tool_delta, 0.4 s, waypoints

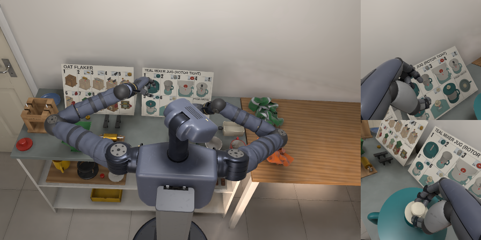R 103 1238 996, -34 92 -20, -48 1 87, 23, tips 15 26 124, 24 64 126, 6 64 123, -10 43 56, -22 42 51. L -87 1117 1085, 48 84 23, -23 37 -90, 20, tips 15 -22 124, 15 -72 125, 6 -43 74, -10 -40 66, -21 -39 60. Base. Camera 1460, 4 78 63, 100 -5 0

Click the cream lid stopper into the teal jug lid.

R493500516499501500486t504528490i497481493m500493498r500500500l500500500 L500500501500500500500t500500500i500500500m500500500r500500500l500500500 B500500501
